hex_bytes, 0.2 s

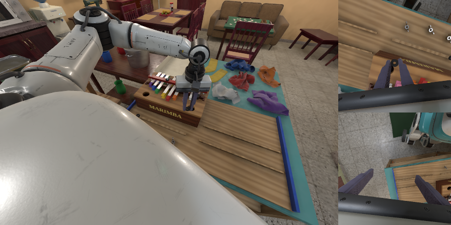R 393 88 -114, 0 100 0, -74 0 67, 128. L 90 414 359, 0 100 0, -100 0 -3, 23. Base. Head 42 52. Camera 584, 0 78 62, 100 0 0

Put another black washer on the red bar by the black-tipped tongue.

8008008008008008000006826B675C7FE80E639FFF800800800800800
